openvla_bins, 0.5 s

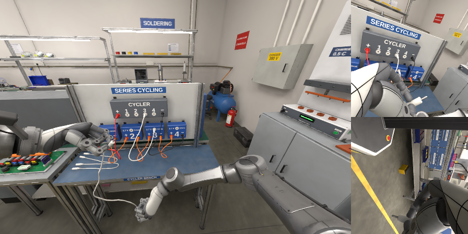R -180 441 563, -82 39 41, -15 54 -83, 0, tips 18 41 122, 19 61 123, 7 48 68, -11 47 60. L -203 89 358, 82 51 28, 3 44 -90, 0, tips 18 -40 122, 20 -61 123, 7 -47 73, -11 -44 65. Base. Camera 1339, 0 -90 -44

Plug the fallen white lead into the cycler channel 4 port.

145 77 101 159 109 82 0 128 129 128 128 128 128 128 128 128 128 128 128 83 165 138 127 119 135 0 128 128 128 128 128 128 128 128 128 128 128 128 128 128 128
